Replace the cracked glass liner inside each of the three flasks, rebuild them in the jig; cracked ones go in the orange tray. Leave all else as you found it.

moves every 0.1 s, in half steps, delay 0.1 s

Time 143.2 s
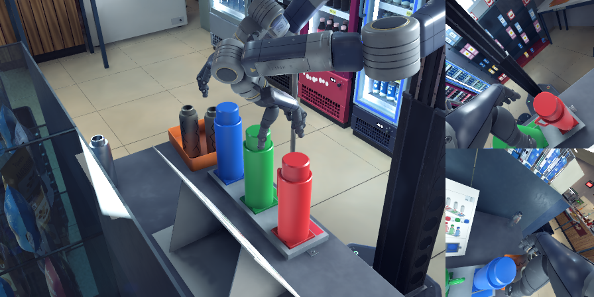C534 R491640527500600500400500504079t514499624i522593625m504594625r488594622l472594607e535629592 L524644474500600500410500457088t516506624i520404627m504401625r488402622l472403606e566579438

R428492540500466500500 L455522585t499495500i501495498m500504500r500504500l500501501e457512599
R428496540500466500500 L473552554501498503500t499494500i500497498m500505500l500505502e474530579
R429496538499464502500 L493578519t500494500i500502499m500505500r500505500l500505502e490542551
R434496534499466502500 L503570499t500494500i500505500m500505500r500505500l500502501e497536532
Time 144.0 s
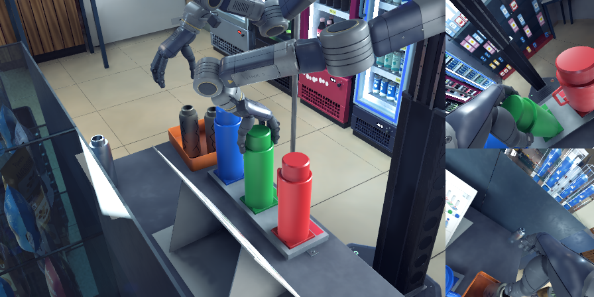C534 R460638543500600500410500456078t515500624i521594625m504593625r488594622l472594607e533619607 L513662492500600500411500455072t515496624i521408625m504410625r488410622l472413609e557589462

R500498500 Lt501488500m500502500l500498500
Lt502465495i499514500m500507499
Lt504447486i499524498m500513498
Lt505445483i499530497m500516498
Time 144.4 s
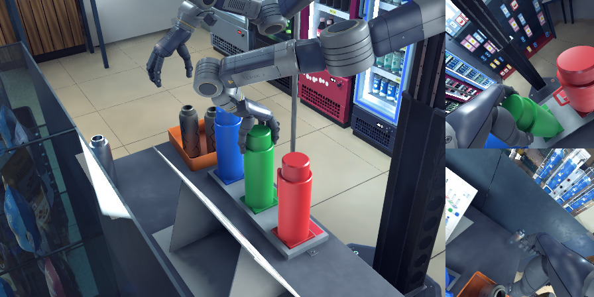C534 R458637544500600500412500452078t515500624i521594625m504593625r488594622l472594607e532618607 L513662492500600500411500454069t515494625i521410625m504410625r488415622l472413609e557589462

Li499533496m500520497r500501500l500502500
Li499534496r500502500
R505498498
Lm501521497
L505500498500500500500
hold
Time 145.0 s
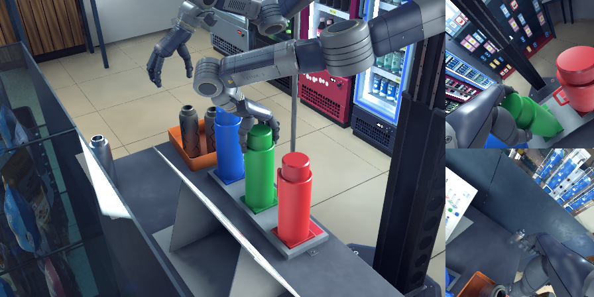C534 R459638544500600500412500453078t515500624i521594625m504593625r488594622l472594607e532619607 L513662492500600500411500455068t514491625i521408625m504409625r488417622l472415609e557589462

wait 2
Le503516504
Le504524504
L507500499e504522506
Le504522509
